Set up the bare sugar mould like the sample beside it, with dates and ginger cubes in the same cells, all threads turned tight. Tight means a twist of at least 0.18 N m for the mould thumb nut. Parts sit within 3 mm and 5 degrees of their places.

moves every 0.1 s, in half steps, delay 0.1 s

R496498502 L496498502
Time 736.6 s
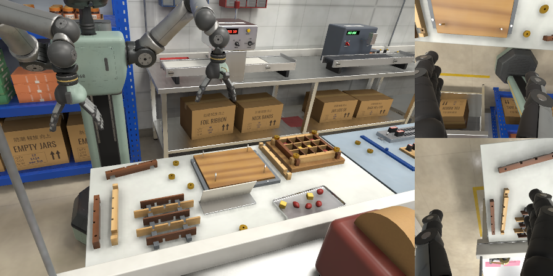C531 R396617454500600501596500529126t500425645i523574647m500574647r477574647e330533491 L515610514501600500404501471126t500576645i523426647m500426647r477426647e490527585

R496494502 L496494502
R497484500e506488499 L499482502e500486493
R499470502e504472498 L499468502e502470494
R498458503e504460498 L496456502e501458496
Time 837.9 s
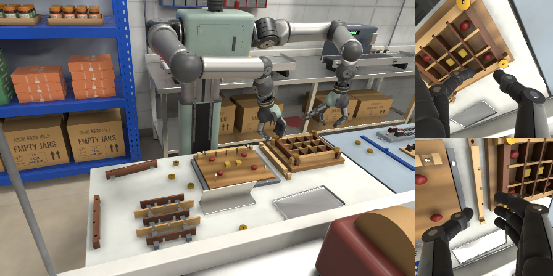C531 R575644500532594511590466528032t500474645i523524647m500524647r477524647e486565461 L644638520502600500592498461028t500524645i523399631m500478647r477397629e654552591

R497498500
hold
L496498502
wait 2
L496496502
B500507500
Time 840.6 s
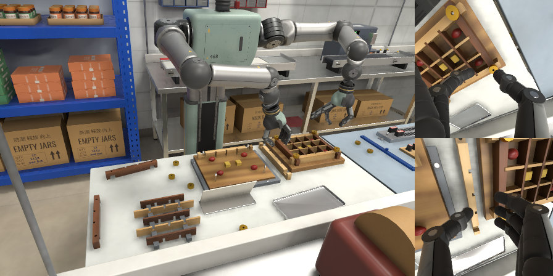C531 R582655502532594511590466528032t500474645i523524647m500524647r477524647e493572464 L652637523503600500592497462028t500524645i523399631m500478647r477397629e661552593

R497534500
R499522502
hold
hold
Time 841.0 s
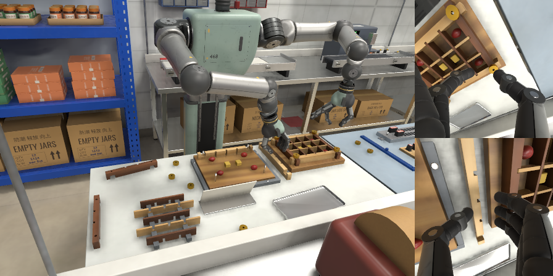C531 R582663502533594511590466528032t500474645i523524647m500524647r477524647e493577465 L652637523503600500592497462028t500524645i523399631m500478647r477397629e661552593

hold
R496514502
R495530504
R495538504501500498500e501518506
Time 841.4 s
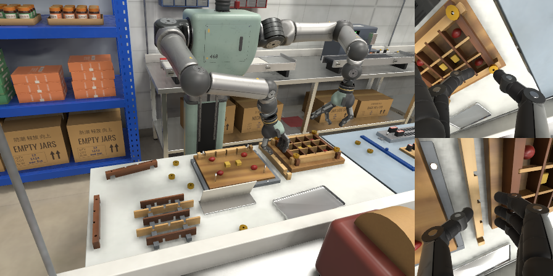C531 R582665502533594510590466528032t500474645i523524647m500524647r477524647e493578465 L652637523503600500592497462028t500524645i523399631m500478647r477397629e661552593

R496538502
R497534500
R499524502
R498512503
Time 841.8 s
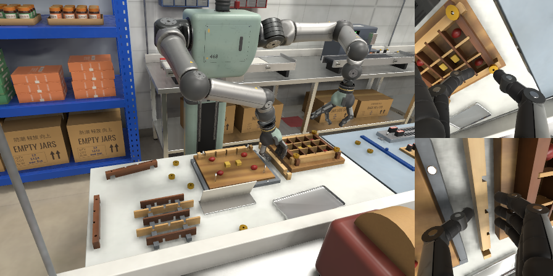C531 R582673502533594511589465528032t500474645i523524647m500524647r477524647e493582467 L652637523503600500592497462028t500524645i523399631m500478647r477397629e661552593

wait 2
Rt500502500i500498500m500498500r500498500
Rt500505500i500494500m500494500r500494500
Rt500509500i500491500m500491500r500491500
Rt500511500i500489500m500489500r500489500
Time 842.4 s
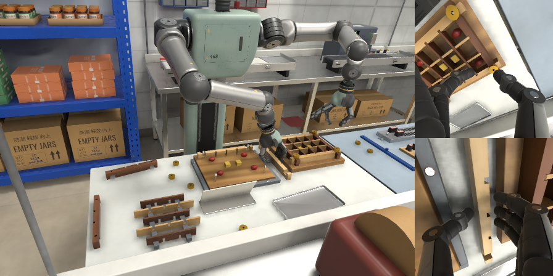C531 R582675503533594511589465528029t500476645i523522647m500522647r477522647e493584467 L652637523503600500592497462028t500524645i523399631m500478647r477397629e661552593

Rt500505500i500494500m500494500r500494500
Rt500501499i500499499m500499499r500499499
Rt500508497i500496498m500497498r500496498
Rt500517493i500492497m500493497r500492497
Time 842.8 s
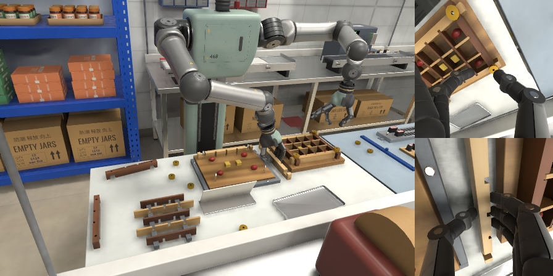C531 R582675503533594511589465528016t500481646i523515647m500515647r477515647e493583467 L652637523503600500592497462028t500524645i523399631m500478647r477397629e661552593

Rt500522490i500489496m500490496r500489496
hold
Ri500489496m500489497r500488496
hold
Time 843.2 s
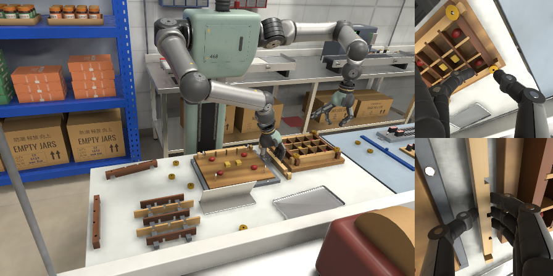C531 R582675503533594511589465528013t500483645i523514646m500514646r477514647e493584467 L652637523503600500592497462028t500524645i523399631m500478647r477397629e661552593

hold
R497476500m500490496
R494454498500498500500
R487436491499484502500
R480426483499466502500
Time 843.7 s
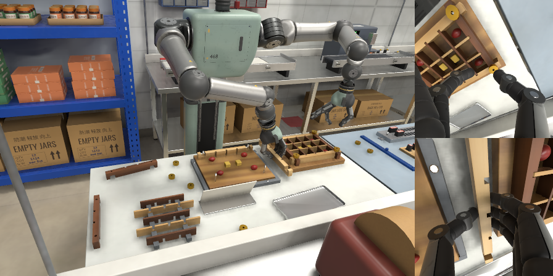C531 R581669502533594512589465530012t500483645i523514646m500513646r477514647e492581466 L652637523503600500592497462028t500524645i523399631m500478647r477397629e661552593

R467430471499448502500e481434479
R455444460498436503500e481432481
R446458451498430503500e476438485
R440472449498428503500e485446489
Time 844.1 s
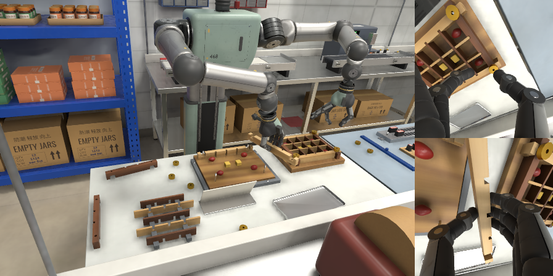C531 R574655495524595522569467564012t500483645i523514646m500513646r477514647e488568461 L652637523503600500592497462028t500524645i523399631m500478647r477397629e661552593

R440482446498428503500e490454497
R438490445499428502500e497456498
R438496445499430502500e504454501
R438496445497430500500e511456505
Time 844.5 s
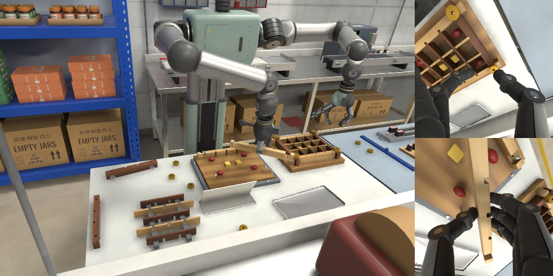C531 R560652483509595530527469591012t500483645i523514646m500513646r477514647e484557460 L652637523503600500592497462028t500524645i523399631m500478647r477397629e661553593

R437502447494428501500e512462504
R439504448496434499500e514466508
R444510452497452500500
R449516458497472500500
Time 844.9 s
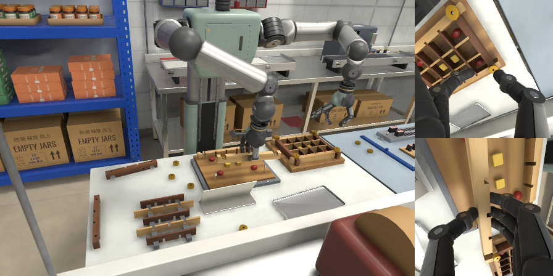C531 R546653472494596528480471593012t500483645i523514646m500513646r477514647e485548461 L652638523503600500592497462028t500524645i523399631m500478647r477397629e661552593

R466520473 L497496500
R483522490
R492514497
R497504500
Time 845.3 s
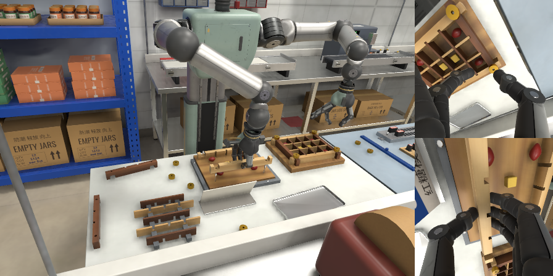C531 R540658466491596527472471592012t500483645i523514646m500513646r477514647e484548460 L651637522503600500592497462028t500524645i523399631m500478647r477397629e661552593

hold
hold
R497498500498500499500
R498498503
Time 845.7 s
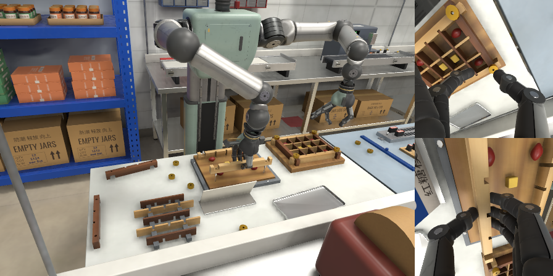C531 R540658466491596527472472592012t500483645i523514646m500513646r477514647e484549460 L652637523503600500592497462028t500524645i523399631m500478647r477397629e661552593

R499498504497498498500
R500502503
R499506502
R496510502
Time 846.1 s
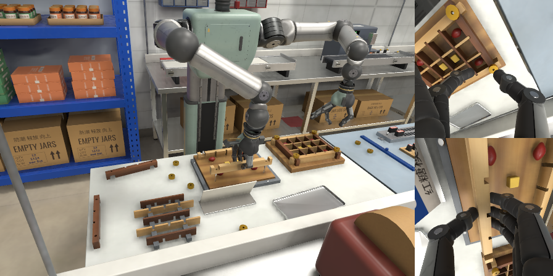C531 R541659467492596525471474592012t500483645i523514646m500513646r477514647e483548460 L652637523503600500592497462028t500524645i523399631m500478647r477397629e661552593

R496510502
R499508502
R499508502
R497510500
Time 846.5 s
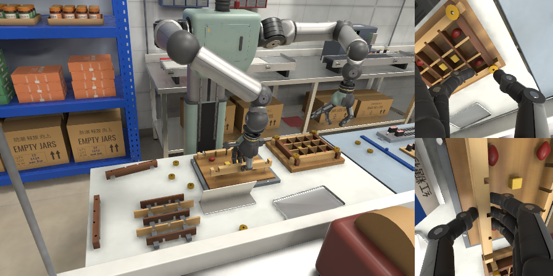C531 R541661467492596525471473592012t500483645i523514646m500513646r477514647e484550460 L652637523503600500592497462028t500524645i523399631m500478647r477397629e661552593

R497510500
R497508500
R497508500
R498508503
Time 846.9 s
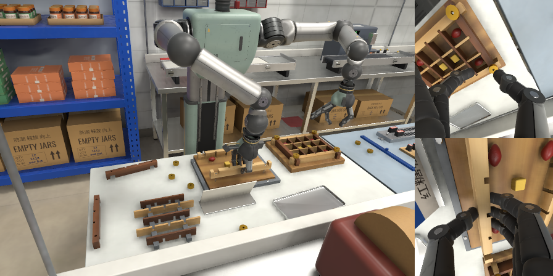C531 R541663467492596525471474592012t500483645i523514646m500513646r477514647e484552460 L652637523503600500592497462028t500524645i523399631m500478647r477397629e661552593

R498508503
R499510502
R497510500
R497508500
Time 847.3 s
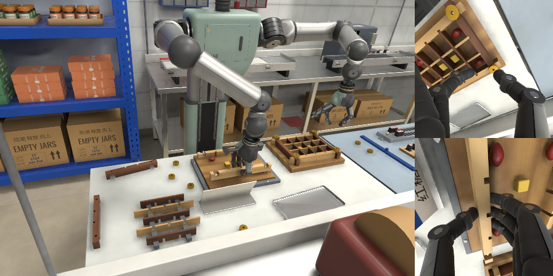C531 R541666467492596525471473592012t500483645i523514646m500513646r477514647e485553460 L652637523503600500592497462028t500524645i523399631m500478647r477397629e661552593

R497508500
R499508502
R498508503
R498506503
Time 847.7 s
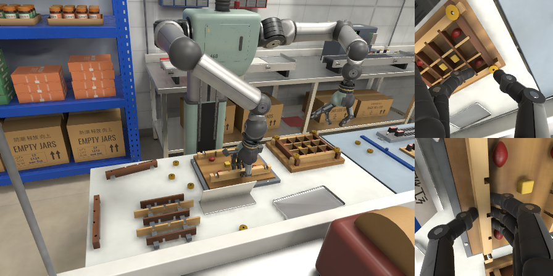C531 R541668467492596525471474592012t500483645i523514646m500513646r477514647e485555460 L652637523503600500592497462028t500524645i523399631m500478647r477397629e661552593

R497504500
hold
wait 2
Rt500511496i500495498m500495498r500494498
Rt500501500i500499500m500499500r500499500
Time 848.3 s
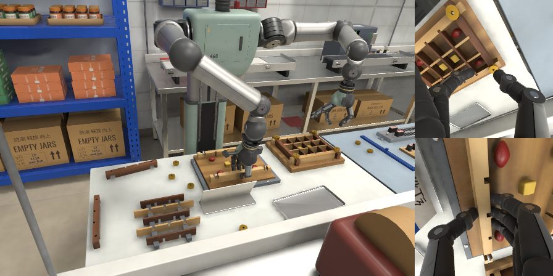C531 R541669467492596525471474592012t500483645i523514646m500513646r477514647e486556460 L652637523503600500592497462028t500524645i523399631m500478647r477397629e661552593

Rt500499500i500501500m500501500r500501500
hold
Rt500500499i500501500m500501500r500501500
Rt500499500i500501500m500501500r500501500
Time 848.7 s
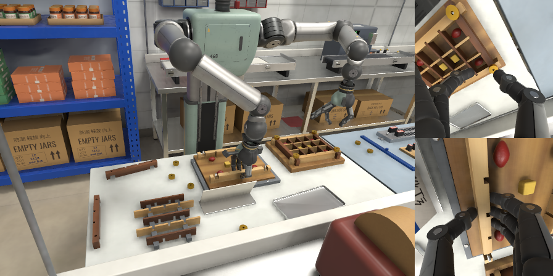C531 R541669467492596525471474592016t500481645i523516647m500515647r477516647e486556460 L652637523503600500592497462028t500524645i523399631m500478647r477397629e661552593

R498500503t500496500i500505500m500505500r500505500
Rt500496500i500504500r500504500
Rm500503500
R497498500t500499500i500502500m500502500r500502500
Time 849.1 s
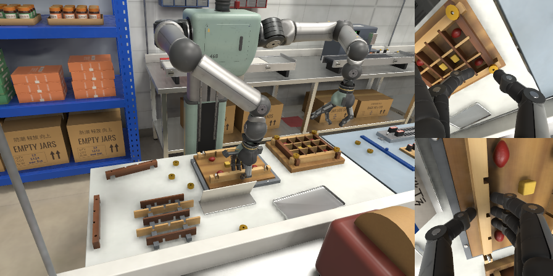C531 R541669467492596525471474592022t500478645i523519647m500518647r477519647e486556460 L652637523503600500592497462028t500524645i523399631m500478647r477397629e661552593

R497488500
R497468500
R493450503m500501500
R485440504498502499500
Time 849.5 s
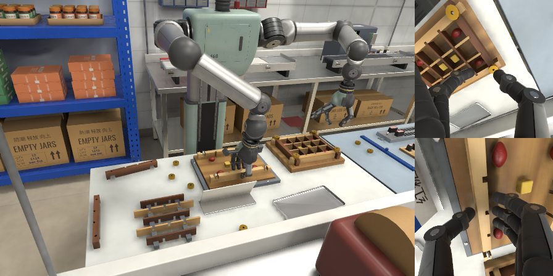C531 R541666467492596525471474592025t500477645i523521647m500520647r477521647e485554460 L652637523503600500592497462028t500524645i523399631m500478647r477397629e661552593

R461442506497510498500t500497500i500503500m500503500r500503500
R431452507496522499500m500503500e412468488
R408466507496546499500e383480491
R394480510496574499500e352498499
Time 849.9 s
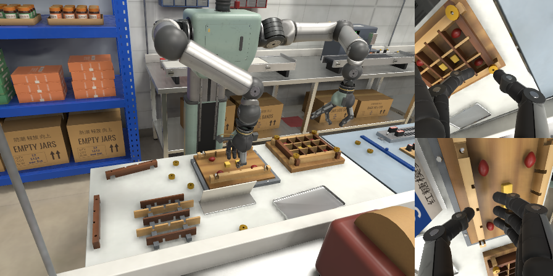C531 R533655467495597523479476595029t500476645i523523647m500522647r477523647e472546458 L652638523503600500592497462028t500524645i523399631m500478647r477397629e661552593

R393490511496590499500e343514512
R393496511497596500500e342518526
R393498511499596502500e356518541
R392500513498598503500e364520554
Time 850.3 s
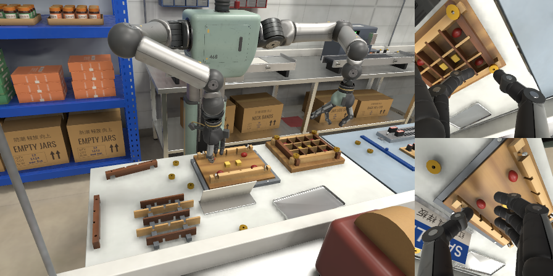C531 R510652470509598518539480590031t500474645i523524647m500524647r477524647e438547461 L651637522503600500592497462028t500524645i523399631m500478647r477397629e661553593

R393500511498598503500e370518566
R393500511498598503500e380514576
R395500512499598504500
R395500512501596506500
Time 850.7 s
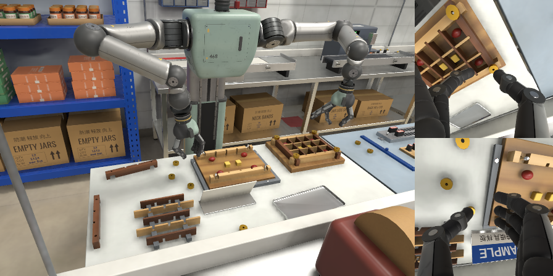C531 R487652472516598506590483539031t500474645i523524647m500524647r477524647e408551477 L652637523503600500592497462028t500524645i523399631m500478647r477397629e661552593

R394500510501598506500
R396500511501598506500
R397502512502598504500
R396504511502598504500
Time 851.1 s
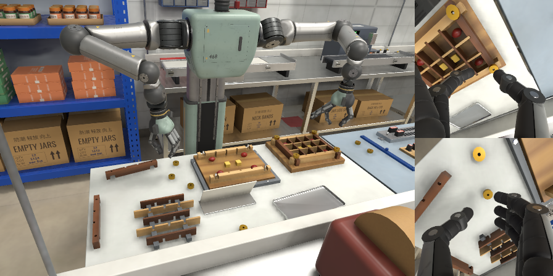C531 R464652474513599496594486467031t500474645i523524647m500524647r477524647e389556498 L651637523503600500592497462028t500524645i523399631m500478647r477397629e661553593

R399508510505586504500
R403516511505570504500
R415526508505548504500
R436536506503522502500
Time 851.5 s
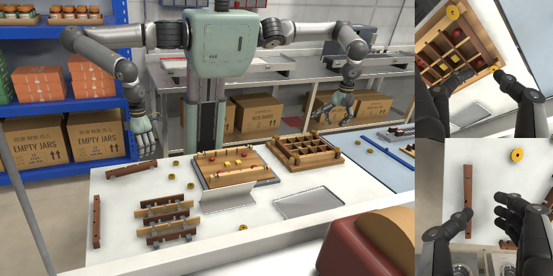C531 R442654477506599492554490417031t500474645i523524647m500524647r477524647e379561521 L651637523503600500592497462028t500524645i523399631m500478647r477397629e661552593

R460538503502506504500
R482534501
R496522502500500500500
R499508502
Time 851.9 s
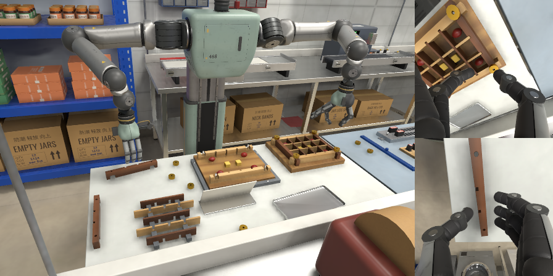C531 R432662477503600494545493411031t500474645i523524647m500524647r477524647e378562525 L651637523503600500592497462028t500524645i523399631m500478647r477397629e661552593

hold
hold
hold
hold
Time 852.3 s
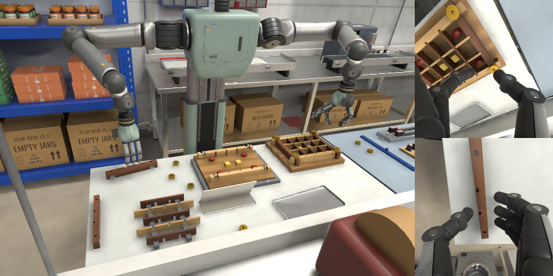C531 R432663478504600494545493411031t500474645i523524647m500524647r477524647e378562526 L651637523503600500592497462028t500524645i523399631m500478647r477397629e661552593

hold
R503500502
hold
hold
hold
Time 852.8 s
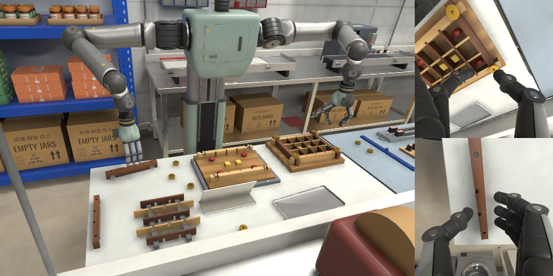C531 R432663478504600494545493411031t500474645i523524647m500524647r477524647e378562525 L651637523503600500592497462028t500524645i523399631m500478647r477397629e661552593

R497514500
R496530502
R496538502
R497540500
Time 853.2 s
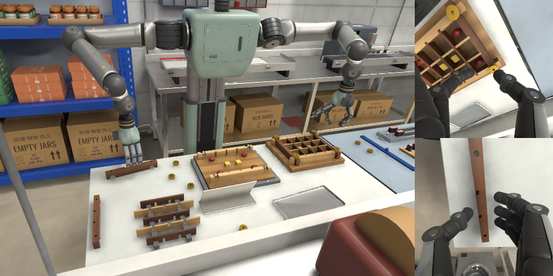C531 R432667478504600494545493411031t500474645i523524647m500524647r477524647e378562524 L651637523503600500592497462028t500524645i523399631m500478647r477397629e661552593

R499534502
R499524502
R499510502
hold
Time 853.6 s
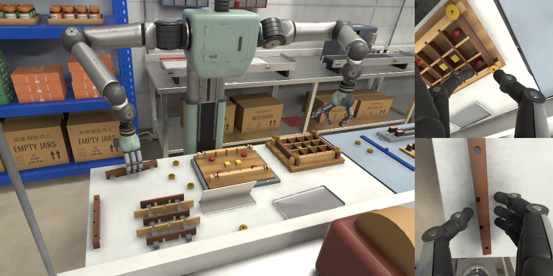C531 R432674478504600494545493411031t500474645i523524647m500524647r477524647e379562520 L651637522503600500592497462028t500524645i523399631m500478647r477397629e661552593

hold
Rt500502500i500498500m500498500r500497500
Rt500506500i500494500m500494500r500494500
Rt500509500i500491500m500491500r500491500
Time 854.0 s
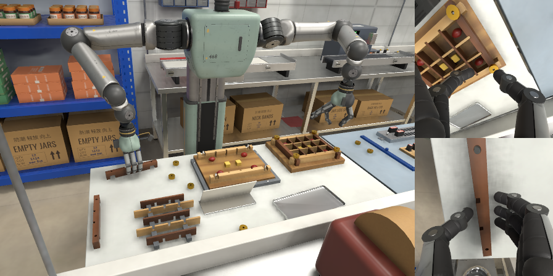C531 R432675478504600494545493411031t500475645i523524647m500523647r477523647e379562520 L651637523503600500592497462028t500524645i523399631m500478647r477397629e661552593

Rt500511500i500489500m500489500r500494500
Rt500505500i500494500m500494500r500494500
Rt500501500i500498500m500498500r500497500
Rt500508497i500496498m500496498r500495498
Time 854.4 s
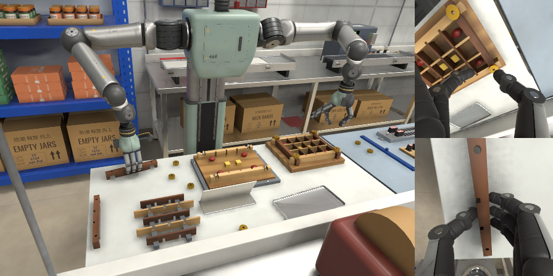C531 R432674478504600494545493411015t500482646i523515647m500515648r477515647e379562520 L651637523503600500592497462028t500524645i523399631m500478647r477397629e661552593

Rt500516492i500492496m500492496r500492496
Rt500522489i500489495m500489495r500490495
hold
Ri500489496m500489496r500489497
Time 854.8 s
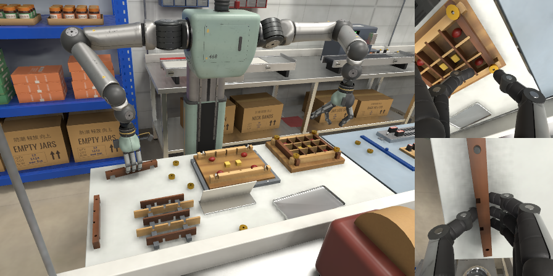C531 R432675478504600494545493411012t500484644i523514646m500514646r477514646e379562520 L651637523503600500592497462028t500524645i523399631m500478647r477397629e661552593

Rt500520491
Rr500489496
R500496503
R500478503
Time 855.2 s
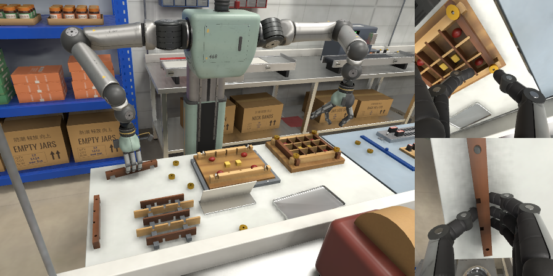C531 R432674478504600494545493411012t500484644i523514646m500514647r477514647e379562520 L651637523503600500592497462028t500524645i523399631m500478647r477397629e661552593

R506456502
R524440505500496500500
R542434506500490500500
R568442505500482500500
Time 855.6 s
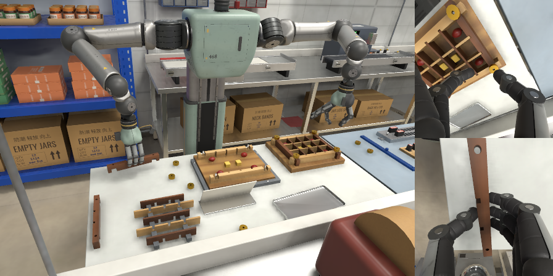C531 R435665478504600494547492412012t500484644i523514646m500514646r477514647e379561522 L651637523503600500592497462028t500524645i523399631m500478647r477397629e661552593

R591458504500472500500
R599476503502466501500
R605486502500464500500
R604492506500462500500
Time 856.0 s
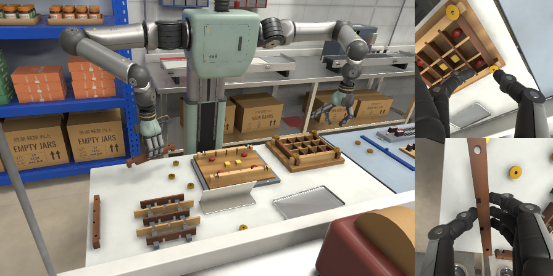C531 R455657478505600495565493425012t500484644i523514646m500514646r477514647e385560506 L651637522503600500592497462028t500524645i523399631m500478647r477397629e661552593

R603494511500462500500
R604494516500462500500
R602496520501462498500e601496408
R602496522501462498500e608494416
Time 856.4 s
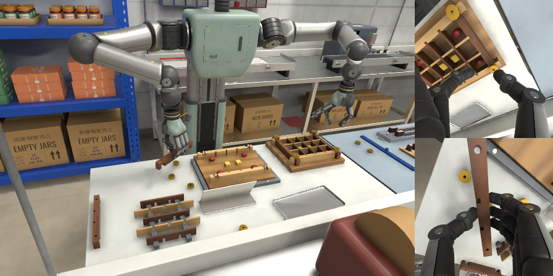C531 R478656480506600496584493447012t500484644i523514646m500514646r477514647e403559481 L651637522503600500592497462028t500524645i523399631m500478647r477397629e661552593

R600496526498462499500e613500426
R600494528498462499500e619502438
R602494527501462498500e622498448
R603494525501462498500 Le501496496
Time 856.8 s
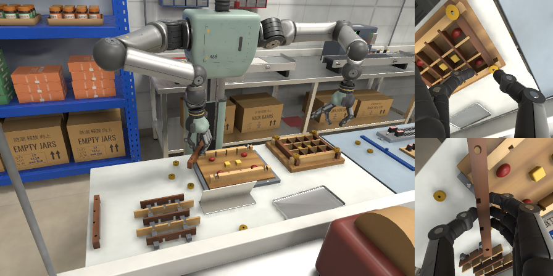C531 R501655485507600498596493473012t500484644i523514646m500514646r477514647e428559464 L652637522503600500592497462028t500524645i523399631m500478647r477397629e661553593

R601496524500462500500
R604494521500460497500e626480483
R600498518501462498500e612480492
R601494517501462498500e608490502
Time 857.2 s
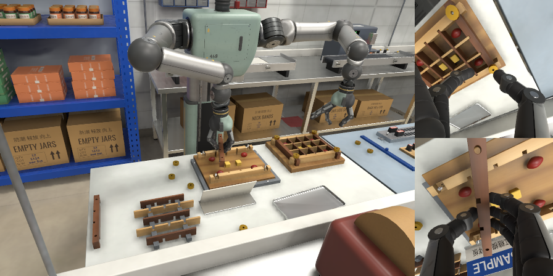C531 R524654490508600501600492502012t500484644i523514646m500514646r477514647e456556457 L652637523503600500592497462028t500524645i523399631m500478647r477397629e661552593

R600496516500464500500e601500507
R598498515498472499500e597502513
R595502515500480497500e593504518 Le499494494
R584506514501490498500e577508519
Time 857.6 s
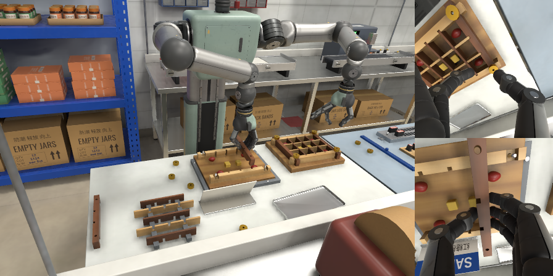C531 R547655493507600503596492526012t500484644i523514646m500514646r477514647e479555459 L652638523503600500592497462028t500524645i523399631m500478647r477397629e661554593

R568514512501496498500e564512517
R541522508
R515522503
R502514501
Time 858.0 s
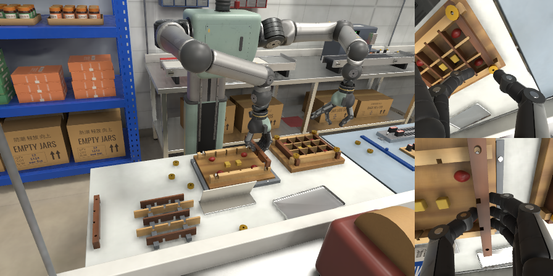C531 R560658495507600504595492530012t500484644i523514646m500514646r477514647e493557463 L652638523503600500592497462028t500524645i523399631m500478647r477397629e661552593

hold
R498498503498500499500
hold
R497498500
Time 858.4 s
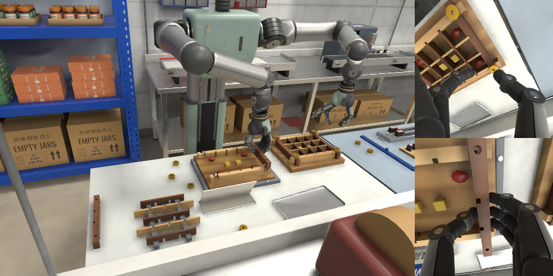C531 R560660495508600504595492530012t500484644i523514646m500514646r477514647e494559463 L652637523503600500592497462028t500524645i523399631m500478647r477397629e661552593

hold
R494498501500500497500
hold
R496502502
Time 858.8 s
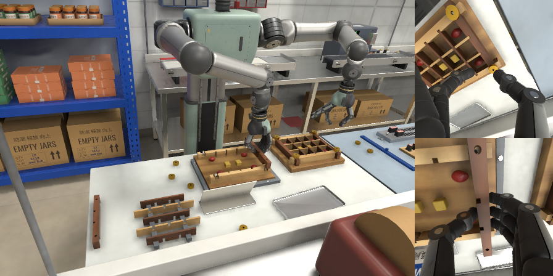C531 R560660495509600503595491530012t500484644i523514646m500514646r477514647e493559463 L652637523503600500592497462028t500524645i523399631m500478647r477397629e661552593

R496506502501500498500
R497508500
R497510500
R497510500
